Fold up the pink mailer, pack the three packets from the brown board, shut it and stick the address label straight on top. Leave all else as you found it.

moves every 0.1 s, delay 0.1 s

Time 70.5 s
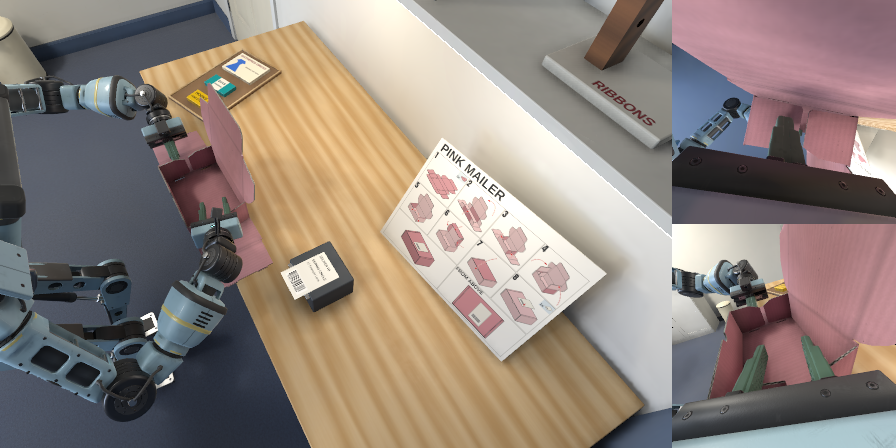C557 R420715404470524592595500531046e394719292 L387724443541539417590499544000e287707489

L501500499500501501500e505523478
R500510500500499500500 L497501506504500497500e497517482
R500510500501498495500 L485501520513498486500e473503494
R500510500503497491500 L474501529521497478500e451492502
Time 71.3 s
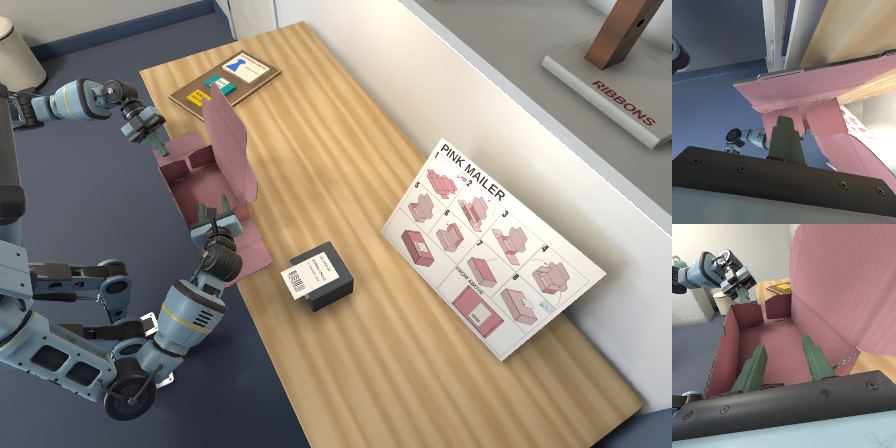C557 R419715404470524592593485535047e394719293 L370725457566547441573442536000e258708479

L468504510523497475500e445500458
L468507510523497475500
L474516509520497480500
L484526507515497486500
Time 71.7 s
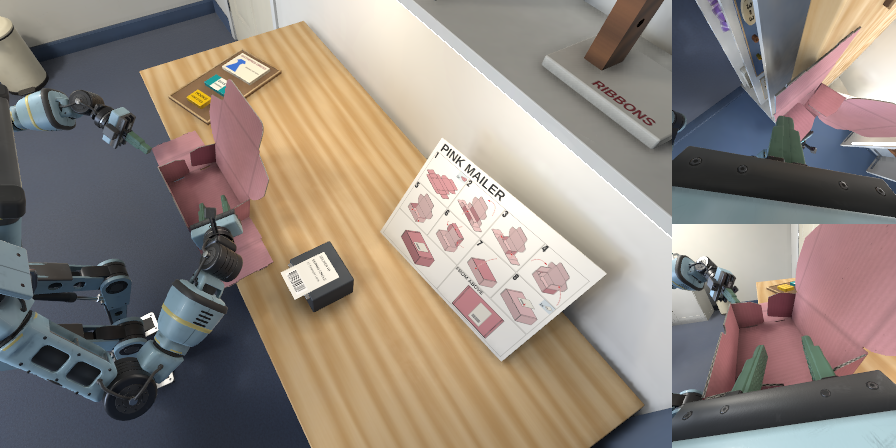C557 R419715404470525592593485535047e394719293 L357728461584537459546412515000e238709459

L501535507507499492500
L516537509
L532525516500500500500
L538505519502500500500
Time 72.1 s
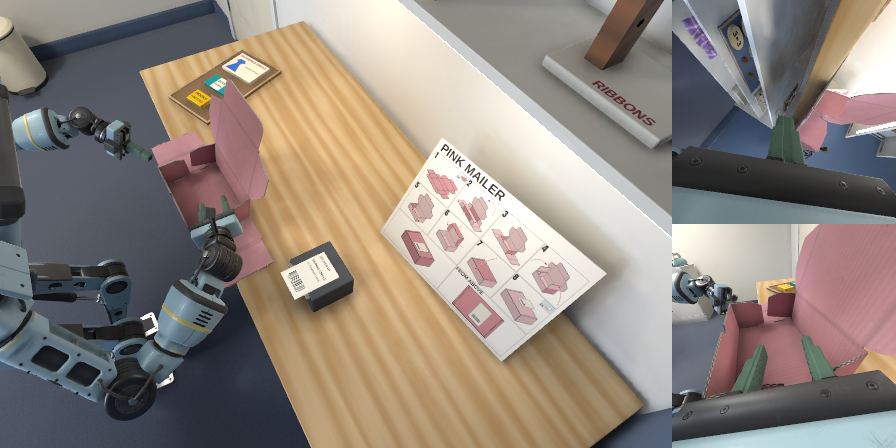C557 R420715404470525592593485535047e394719293 L362741465587533463539408510000e245716455

L526478512508503498500
L512459502514505495510
L507455498519507493500
L512461498522508492522
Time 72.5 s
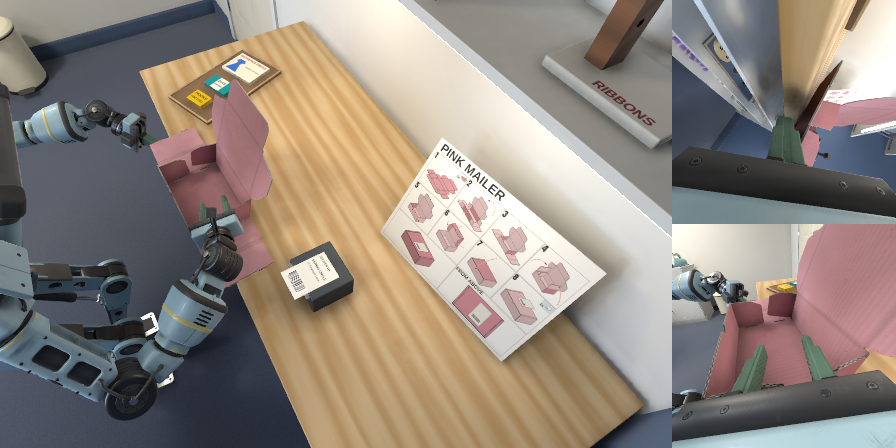C557 R420715404469525592593485535047e395719292 L369730468587534463534406494009e249714464

L523465499522509493500
L532468498519507495518e530498526
L535473494513504498500e536501522
L535478487508501501519e538503518
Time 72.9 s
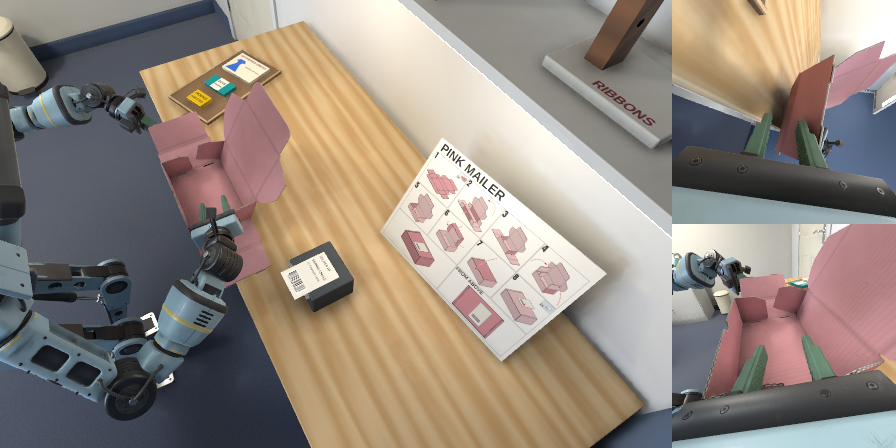C557 R420715405469525592593485535047e395719293 L381714467586537464523411461042e261713475

L530484476506500503500e538506512
L526489467507500505506e539510504
L524495462509500506500e544512498
L524500462512500507500e548512494
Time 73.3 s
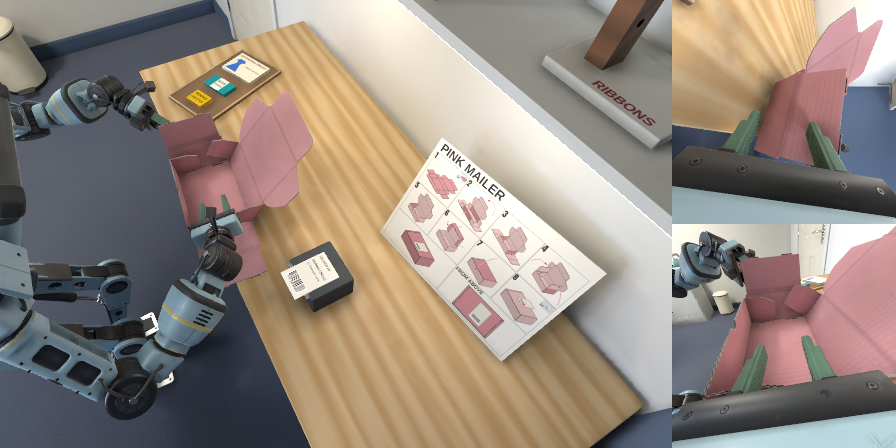C557 R420715405470525592593485534047e394719293 L392708454583546469528417452062e278717477

L521507466516500510500
L518510473520500512500
L512511482526500516500
L508510488530500519496
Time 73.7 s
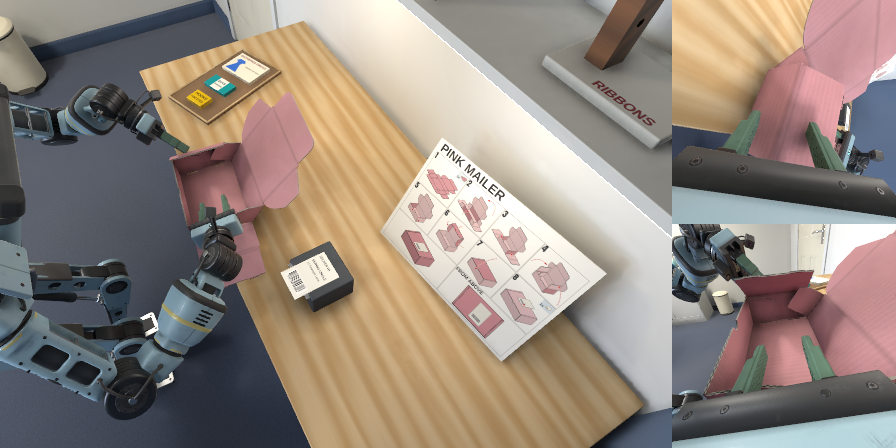C557 R420715405470525592593485534047e394719293 L398711443576563482538435434062e300717476

L506510492532500520500e562478504
L503515495531501520496e556469508
L501522495527501519500e545468509
L499532497523501519500e535473506
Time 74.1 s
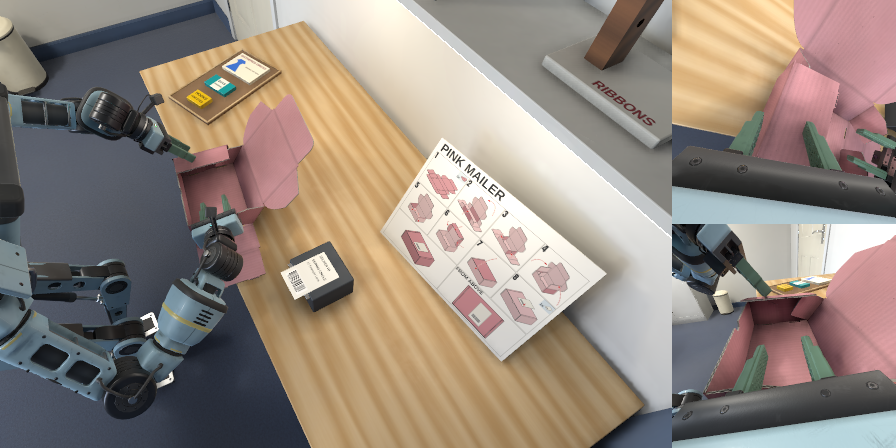C557 R420715405470525592593485534046e395719293 L400709441558579520551484415053e324704480

L498545500520502519500e524482501
R503502501500500500500 L503502501499500500500
hold
hold
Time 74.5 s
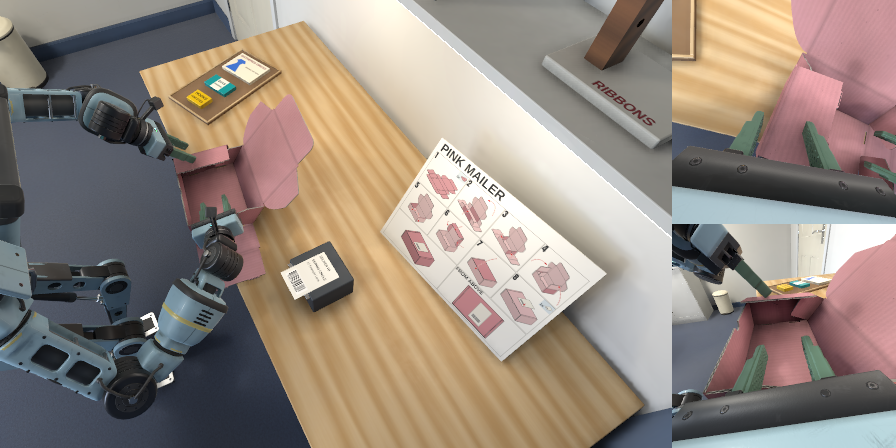C557 R421714405470525592593486534047e395719293 L401708441558577525552488415054e327701482

R501504499501500499500
hold
R501504499
R502496493500500501500
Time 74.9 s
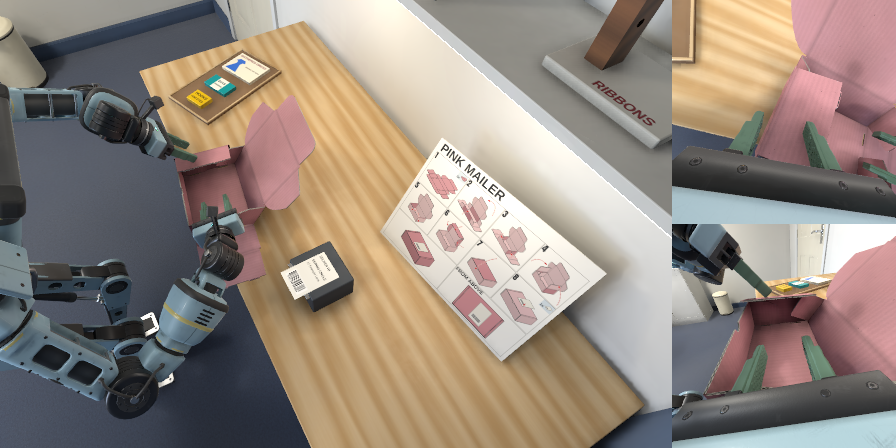C557 R421714405470525592593486534047e395719293 L401708441557578526552490415054e328701482

R503486485500500503540
R508483486500501505540
R512487496499502507540
R515494503498502508540
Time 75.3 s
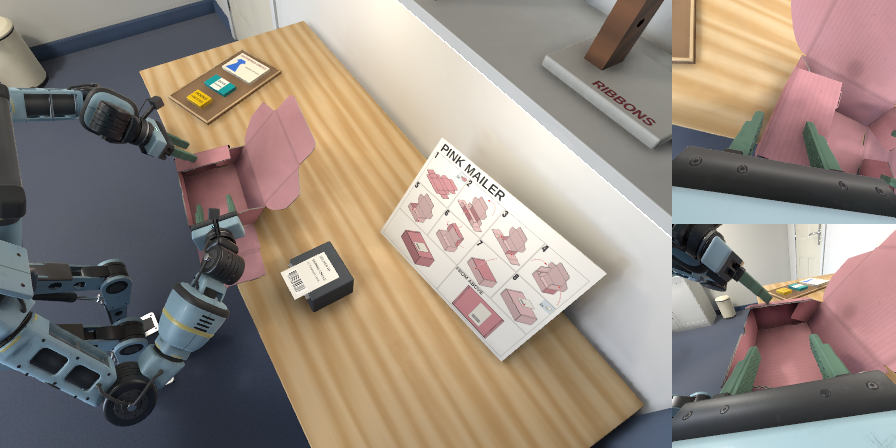C557 R424708401470524592595495532088e397717290 L401708441557578526552490415054e328701482

R515500505498501507500
R510502504498501504500
R504501502
R501500501500500500500
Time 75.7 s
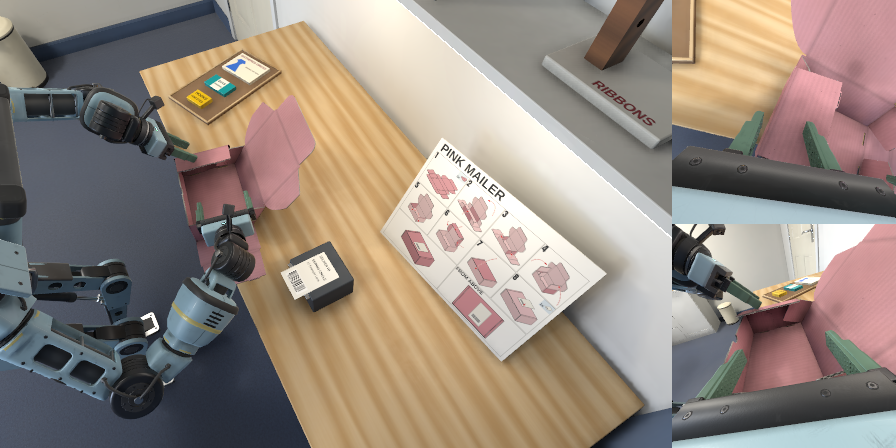C557 R428709402470524592595500531106e400716293 L401708441557578526552490415054e328701482

R500501500
hold
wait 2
R500500500
R499499500
